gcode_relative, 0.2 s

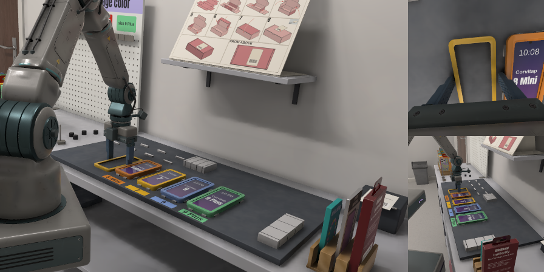R 367 360 792, 0 0 -100, 41 -91 0, 84. Base. Camera 16 -801 1223, 48 84 -26, 88 -47 9

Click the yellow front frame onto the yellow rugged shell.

G91 G1 X0.0 Y0.0 Z0.0 A0.2 B0.1 C0.0 S84.0
